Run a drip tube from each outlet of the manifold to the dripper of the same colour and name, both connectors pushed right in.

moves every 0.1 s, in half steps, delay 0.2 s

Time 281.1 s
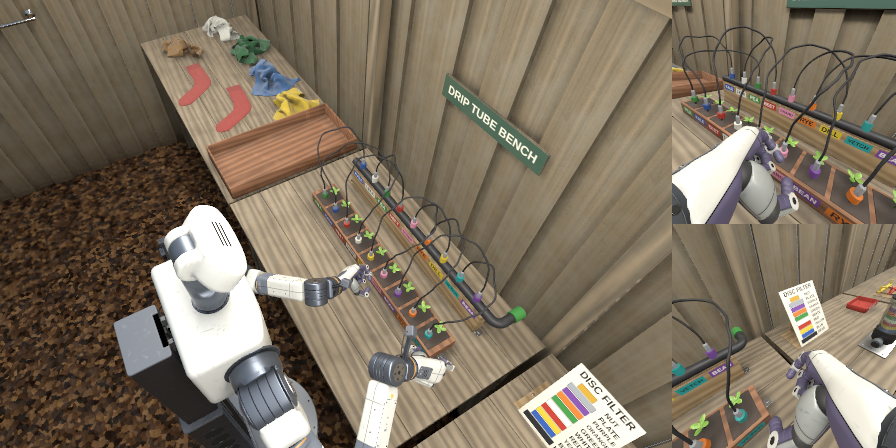C552 R561799359521576562591508459038t515511613i515583614m507543574r490540566l479539560e503790266 L523813422572569492482508402012t517472607i517435608m506456575r490460566l479461560e413815431

hold
hold
hold
hold
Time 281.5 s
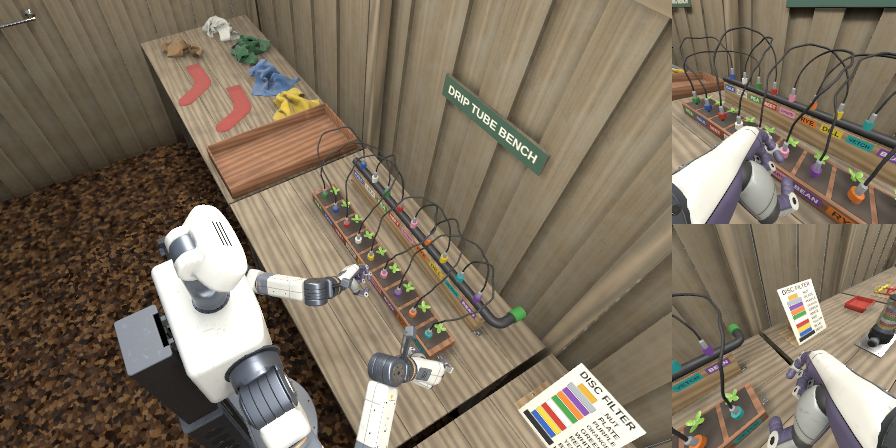C552 R561799359520577561591509459038t515511613i515583614m507543574r490540566l479539560e503790266 L523813422572569492482508402012t517472607i517435608m506456575r490460566l479461560e413815431

hold
R497504485499494495500 L487492515503504502500
R494508471496488486500 L473482531505508503500
R490510457498482480500 L460474542508510502500e465486554
R489510455497480477500 L456472544510512503500e460480562
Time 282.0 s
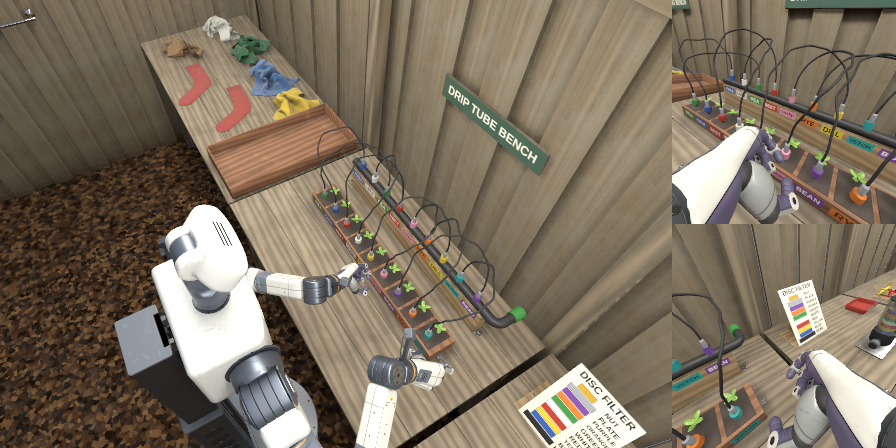C552 R561800357520577561592506461038t515511613i515583614m507543574r490540566l479539560e502789264 L521812424571570492480509403012t517472607i517435608m506456575r490460566l479461560e412814432

R490512453497480477500 L457472547510512503500e457474563
R490512457496480479500 L460474546509512505500
R490510462497482482500e464442447 L463476541509512505500
R491508467497486485500e469454462 L468480535508510502500
